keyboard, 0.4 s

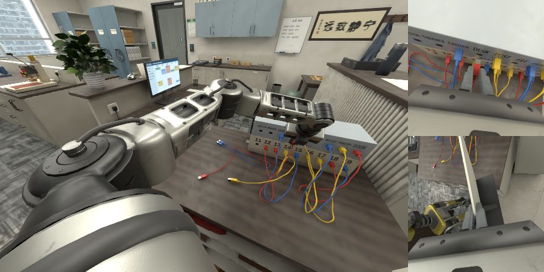R 523 175 -117, -30 82 50, 94 35 0, 4. L 381 351 462, 24 83 51, 91 0 -42, 14. Base. Head 55 35. Camera 503, 0 57 82, 100 0 0

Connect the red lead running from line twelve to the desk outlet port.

R> x4 L> d4 w9 k2 j1 x14
